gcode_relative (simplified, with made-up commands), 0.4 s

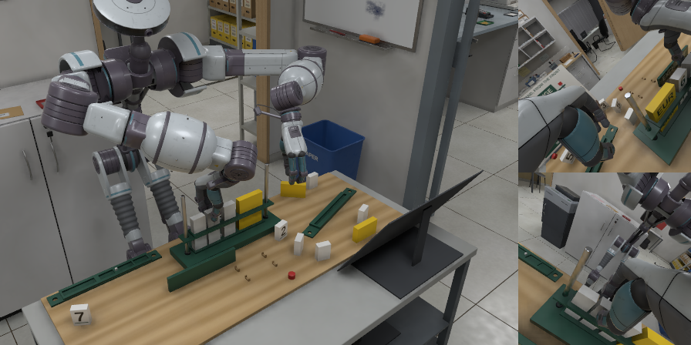R 639 -64 143, -2 -3 -100, -100 -6 2, 14, tips 21 41 153, 29 75 154, 6 75 155. L 666 226 183, 0 1 -100, -94 34 0, 31, tips 21 -32 153, 30 -83 155, 6 -84 155. Base. Camera 1683 -665 988, -69 52 -51, 60 80 0

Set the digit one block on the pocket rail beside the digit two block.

T1 G91 G1 X0.1 Y-1.2 Z-2.2 A0.5 B-0.1 C0.0 S0.4
T2 G91 G1 X0.0 Y0.0 Z0.0 A0.0 B0.0 C0.0 S31.2
